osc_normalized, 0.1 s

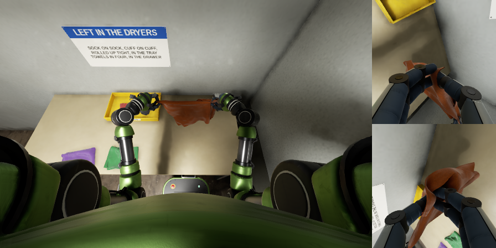R 541 -156 1173, 56 33 -76, -65 -39 -65, 0, tips 0 -8 147, 12 8 148, -12 6 148. L 543 159 1172, 55 -34 -76, 65 -40 65, 0, tips 0 4 145, 12 -4 147, -12 -4 147. Base. Head 0 63. Camera 96 0 1784, 45 0 -89, 0 -100 0

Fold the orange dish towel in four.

[0.001, -0.015, 0.001, 0.000, 0.000, 0.000, 1.00, 0.000, 0.000, 0.000, 0.000, 0.000, 0.000, 0.000, 0.000, 0.000, 0.000, 0.000, 0.000, 0.000, 0.000, 0.000, 1.00, 0.000, 0.000, 0.000, 0.000, 0.000, 0.000, 0.000, 0.000, 0.000, 0.000, 0.000, 0.000, 0.000, 0.000]
